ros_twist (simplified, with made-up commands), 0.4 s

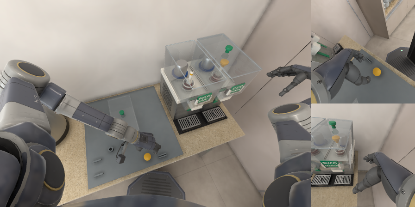R 561 -497 356, -4 50 -87, 100 8 0, 96, tips 15 -12 123, 21 106 124, 4 106 125, -13 107 122, -28 104 102. L 264 64 127, -5 3 -100, -5 100 3, 60, tips 15 -10 124, 24 -84 126, 7 -85 125, -10 -40 66, -21 -39 59. Base. Head 6 57. Camera 104 5 819, 54 5 -84, 10 -100 0

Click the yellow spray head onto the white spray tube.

right_twist: {linear: {x: 0.000, y: 0.000, z: 0.000}, angular: {x: 0.00, y: 0.00, z: 0.00}}
right_gripper: {position: 0.096}
right_thumb: {thumb_x: 0.000, thumb_y: 0.000, thumb_z: 0.000}
right_index: {index_x: 0.000, index_y: 0.000, index_z: 0.000}
right_middle: {middle_x: 0.000, middle_y: 0.000, middle_z: 0.000}
right_ring: {ring_x: 0.000, ring_y: 0.000, ring_z: 0.000}
right_little: {little_x: 0.000, little_y: 0.000, little_z: 0.000}
left_twist: {linear: {x: -0.024, y: 0.014, z: -0.119}, angular: {x: 0.01, y: 0.01, z: -0.29}}
left_gripper: {position: 0.060}
left_thumb: {thumb_x: 0.000, thumb_y: 0.000, thumb_z: 0.000}
left_index: {index_x: 0.000, index_y: 0.000, index_z: 0.000}
left_middle: {middle_x: 0.000, middle_y: 0.000, middle_z: 0.000}
left_ring: {ring_x: 0.000, ring_y: 0.000, ring_z: 0.000}
left_little: {little_x: 0.000, little_y: 0.000, little_z: 0.000}
cmd_vel: {linear: {x: 0.000, y: 0.000}, angular: {z: 0.000}}
head: {pan: 0.00, tilt: 0.00}
